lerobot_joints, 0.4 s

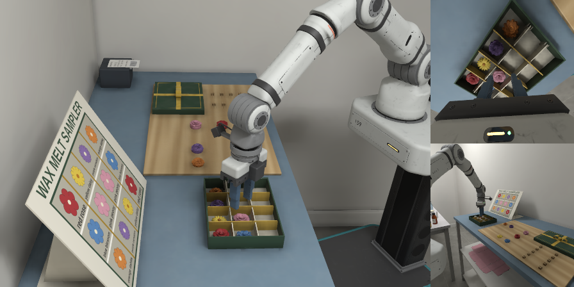R joints -16 52 76 0 53 80, 688 181 63, 0 0 -100, -90 -43 0, 39. Torso joints 534. Base. Camera 1107 925 721, -36 -78 -51, -92 40 4
{"j1.pos": -16.0, "j2.pos": 51.8, "j3.pos": 75.7, "j4.pos": 0.0, "j5.pos": 52.7, "j6.pos": 80.4, "grip.pos": 35, "t1.pos": 534.1, "forward.pos": 0.0, "left.pos": 0.0, "turn_left.pos": 0.0}

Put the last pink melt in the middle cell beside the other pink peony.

{"j1.pos": -9.0, "j2.pos": 47.4, "j3.pos": 83.5, "j4.pos": -0.1, "j5.pos": 49.3, "j6.pos": 73.4, "grip.pos": 43, "t1.pos": 534.1, "forward.pos": -0.1, "left.pos": 0.0, "turn_left.pos": 0.0}
